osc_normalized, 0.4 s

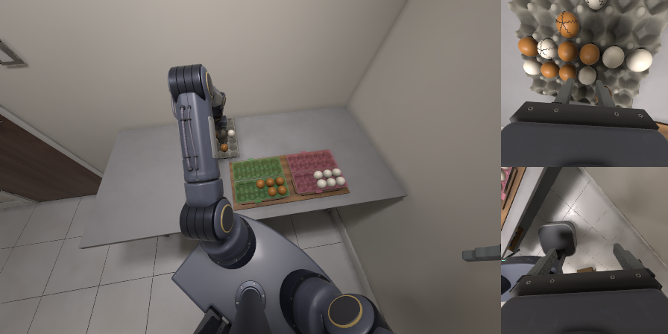R 326 -396 1156, 0 0 -100, 0 -100 0, 110. L 425 557 894, -15 16 -98, 68 -70 -22, 43. Base. Head 35 58. Camera 29 40 1567, 43 30 -85, 57 -82 0

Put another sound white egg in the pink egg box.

[-0.001, -0.002, 0.000, 0.000, 0.000, 0.000, -1.00, -0.011, 0.004, -0.092, 0.004, 0.021, 0.000, 0.21, 0.000, 0.000, 0.000, 0.000, 0.000]
